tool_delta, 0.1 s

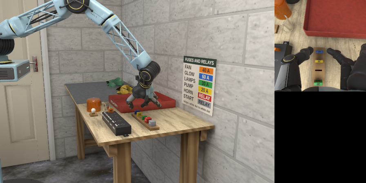R 3 366 1334, -21 78 59, 93 -3 36, 44, tips 0 -35 176, 30 125 156, 0 33 178, -30 125 156. Base. Camera 434, 0 21 98, 100 0 0

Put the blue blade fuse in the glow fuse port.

R498500502499500500501t500499500i500500500m500500500r500500500 B500500500
